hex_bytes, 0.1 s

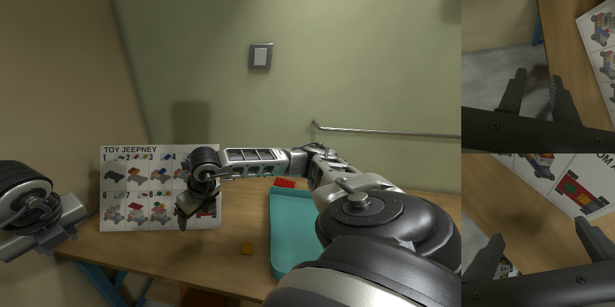R -101 386 330, -22 96 17, 62 0 78, 88. L -372 338 216, -34 92 21, 55 0 84, 30. Base. Head -49 28. Camera 1261, 0 48 88, 100 0 0

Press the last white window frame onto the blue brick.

73F8BA7927E680785B337800800800800800800B9B800800800800800
